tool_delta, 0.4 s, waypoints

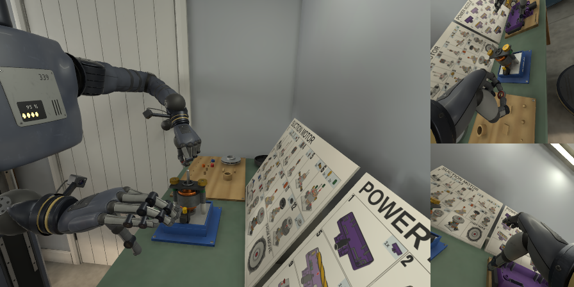R -110 245 313, 77 64 2, 64 -76 -11, 96, tips 15 -12 123, 21 106 124, 4 106 125, -13 107 122, -28 104 102. L -106 266 666, 1 100 0, -47 0 88, 7, tips 17 -31 106, 18 -62 108, 6 -45 64, -10 -42 58, -21 -41 52. Base. Camera 372, 0 28 96, 100 1 0

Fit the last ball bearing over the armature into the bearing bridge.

R500500500500500500500t500500500i500500500m500500500r500500500l500500500 L524418462500502548496t500498499i500503498m500501501r500499500l501500500 B500500500
